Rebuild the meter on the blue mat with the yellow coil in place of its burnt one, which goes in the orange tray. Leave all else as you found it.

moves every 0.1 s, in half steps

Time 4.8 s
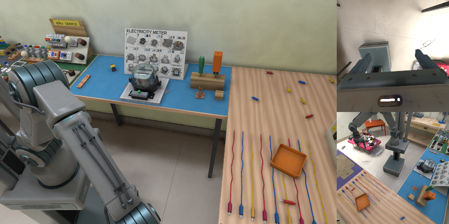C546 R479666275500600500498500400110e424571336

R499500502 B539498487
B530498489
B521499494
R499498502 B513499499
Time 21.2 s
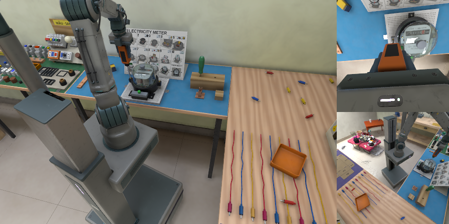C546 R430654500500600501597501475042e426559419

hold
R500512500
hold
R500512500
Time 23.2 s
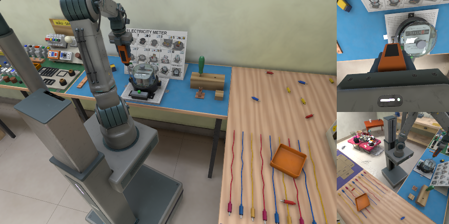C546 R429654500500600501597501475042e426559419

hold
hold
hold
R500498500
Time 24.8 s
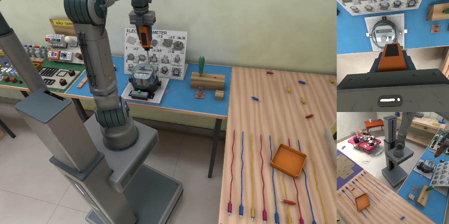C546 R464628491500600500597500475042e434556408

R577562482500500500500
R546586490
R519596496500500500500
R503580499e492506530
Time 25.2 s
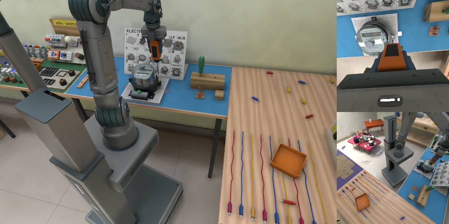C546 R473646489499600500597501475042e435557414

R500554500
R498526499
hold
R500498500502500501500
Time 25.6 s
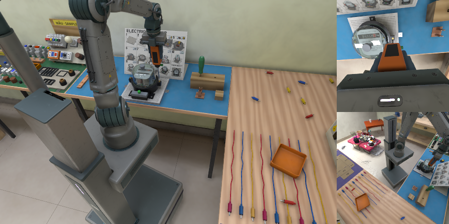C546 R473651489500600500597501475042e434558417

hold
hold
R500508500
R502518501
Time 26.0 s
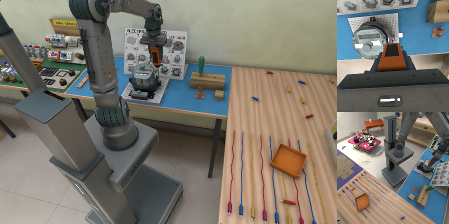C546 R473652489499600501597501475042e434558417

R502522501
R500520500
R500514500
hold
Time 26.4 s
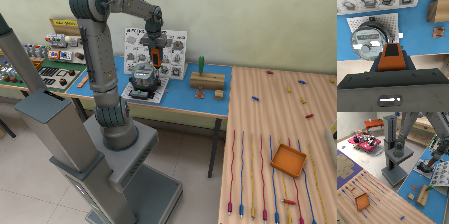C546 R473654489499600501597501475042e434559419

hold
hold
hold
hold
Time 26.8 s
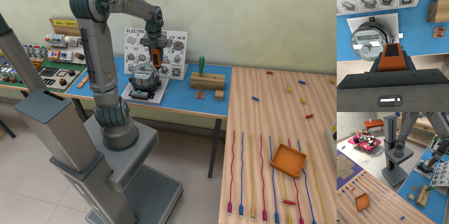C546 R473654489499600501597501474042e434559419

hold
hold
hold
hold
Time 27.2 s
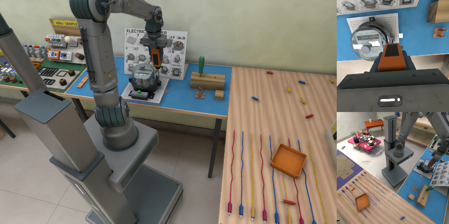C546 R473654489499600501597501475042e434559419

R500512500
hold
R500512500
hold
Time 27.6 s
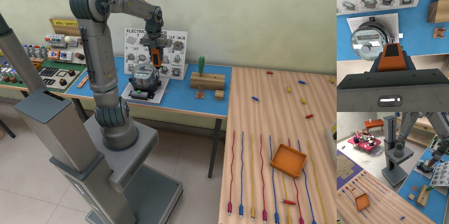C546 R473654489499600501597501475042e434559419

R500510500
hold
hold
hold
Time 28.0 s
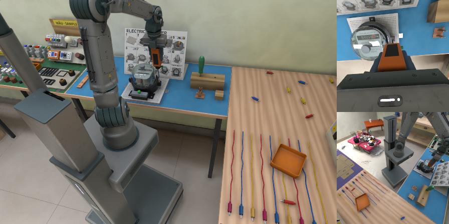C546 R473654489499600501597501475042e434559419

R500510500
hold
hold
R500510500
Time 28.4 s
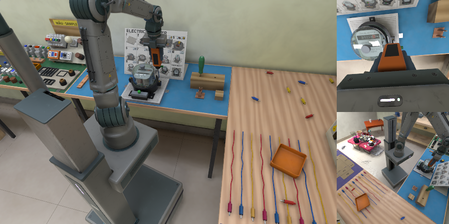C546 R473654489499600501597501475042e434559419

hold
hold
R500510500
hold
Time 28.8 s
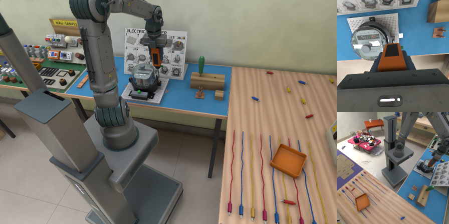C546 R473654489499600501597501475042e434559418

hold
R500510500
hold
hold
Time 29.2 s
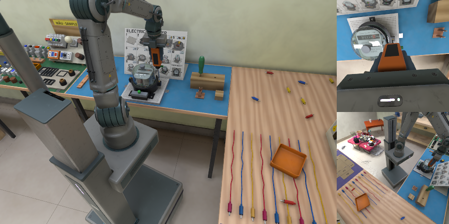C546 R473654489499600501597501475042e434559418

hold
hold
R500496500
R502480501
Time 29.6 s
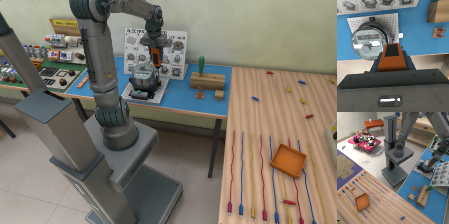C546 R473653489499600501597501475042e434559418

R510460499500506500500
R524452497500514500500
R561464495500534500500
R595478494498552499500
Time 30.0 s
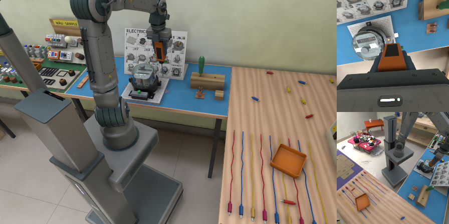C546 R481645488499600501591501459042e435558417

R619488491498564499500
R627490491500570500500
R629490490500572500500
R629492490498570499500e538536576
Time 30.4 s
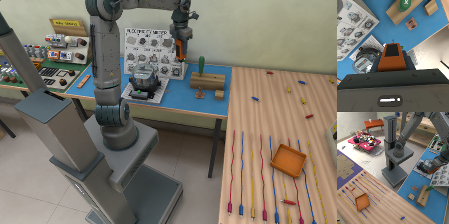C546 R508643486499600500560501420042e441563430

R628492492498570499500e547544577
R626492495501570498500
R628496504501570498500
R624502513500568500500
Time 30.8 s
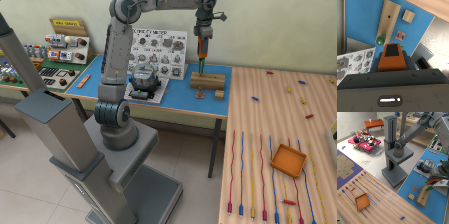C546 R534643486499600500514500401042e454573445

R610520526500562500500
R594534532501552498500
R563538528502536497500
R537532517502522497500
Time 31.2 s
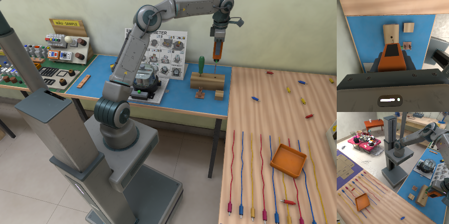C546 R552650491500600500480500402042e471588455

R513516509501510498500
hold
hold
hold
hold
